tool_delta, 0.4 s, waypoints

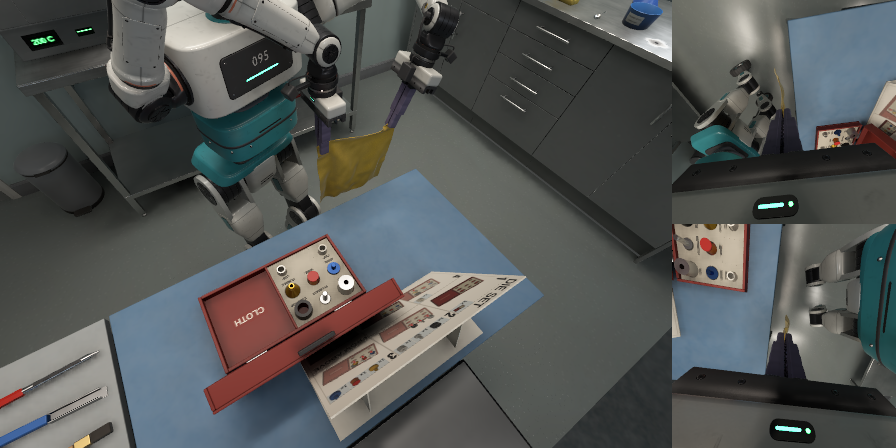R -23 565 614, 0 100 -1, -52 0 85, 2. L 169 565 723, -29 94 -17, 52 0 -85, 2. Base. Camera 783, 2 83 55, 100 -2 0

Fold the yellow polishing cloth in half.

R500430553503500500498 L517578544496500501498 B500500500
